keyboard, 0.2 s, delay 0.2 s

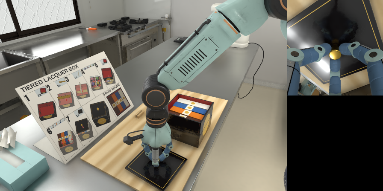R 20 513 471, 0 100 -1, 13 1 99, 15, tips 0 -16 146, 13 8 146, -13 8 145. Base. Camera 553, -2 50 87, 100 4 0

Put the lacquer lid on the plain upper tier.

> r33 x15
